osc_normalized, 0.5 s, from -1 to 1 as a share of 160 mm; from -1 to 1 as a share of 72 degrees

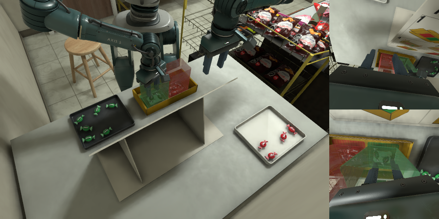R 373 13 57, 0 0 -100, 68 -73 0, 35. L 426 213 209, 0 0 -100, 42 -91 -1, 49. Base. Camera 903 -4 652, -59 7 -81, 11 99 1

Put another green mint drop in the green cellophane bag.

[-0.001, 0.000, 0.145, 0.000, 0.000, 0.000, 0.37, 0.000, 0.000, 0.000, 0.000, 0.000, 0.000, 0.11, 0.000, 0.000, 0.000]
